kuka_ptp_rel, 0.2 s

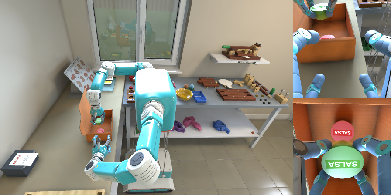R joints 107 5 -81 72 -77 83 -54, 382 125 126, -1 0 -100, 78 -63 0, 42, tips 0 -27 123, 27 0 122, 0 28 123, -28 0 122. L joints 41 99 -71 115 1 57 -171, 326 292 123, 3 -97 -26, -73 -19 65, 80, tips 0 47 123, 46 0 123, 0 -46 123, -46 0 123. Torso joints 365. Base. Camera 134 895 877, -7 -81 -58, -100 5 5

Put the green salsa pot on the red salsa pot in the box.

R: PTP_REL {A1 -0.06, A2 0.07, A3 -0.03, A4 0.19, A5 -0.05, A6 -0.09, A7 0.10}
R: GRIP(26.6)
L: PTP_REL {A1 0.05, A2 0.00, A3 0.02, A4 0.10, A5 -0.04, A6 -0.12, A7 0.09}
L: GRIP(79.9)
